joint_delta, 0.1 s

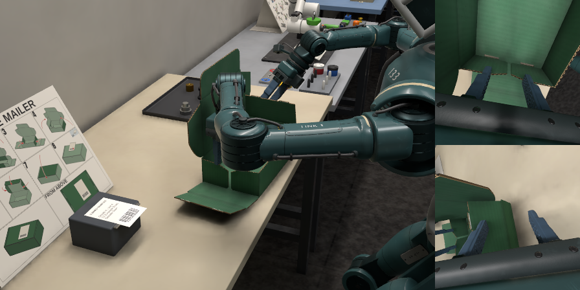R joints 82 63 -83 117 76 -55 63, 501 -187 137, 48 38 -79, 0 -90 -43, 70. L joints 86 32 -88 94 86 -89 -28, 480 116 82, 1 0 -100, -100 1 -1, 55. Torso joints 336. Base. Camera -44 1186 752, 41 -79 -46, -89 -46 -1

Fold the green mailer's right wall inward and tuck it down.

R493445498499454488562501 L489498494490497508492501 B500500500
